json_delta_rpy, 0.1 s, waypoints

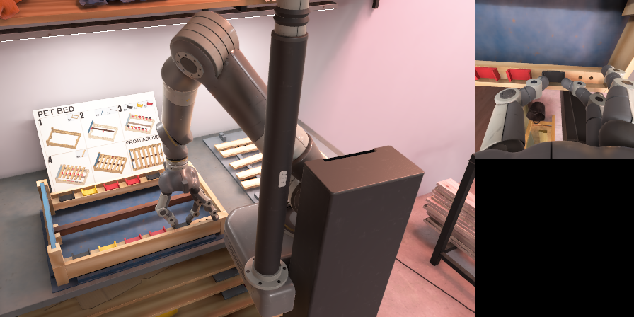R 348 235 91, -12 0 -99, 10 -100 -2, 23, tips 0 -24 176, 30 95 176, 0 23 177, -30 95 176. Base. Camera -590 444 919, 78 -32 -54, -36 -93 3

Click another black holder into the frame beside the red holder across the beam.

{"arm": {"position": {"x": 0.0, "y": 0.0, "z": -10.0}, "rotation": {"roll": -0.7, "pitch": -0.1, "yaw": 0.1}, "grip": 0.06, "thumb": {"thumb_x": 0.0, "thumb_y": 11.3, "thumb_z": -4.6}, "index": {"index_x": 0.0, "index_y": 0.3, "index_z": 0.0}, "middle": {"middle_x": 0.0, "middle_y": -16.4, "middle_z": -6.3}, "ring": {"ring_x": 0.0, "ring_y": -0.4, "ring_z": 0.2}}, "base": {"forward": 0.1, "left": 0.0, "turn_left": -0.1}}
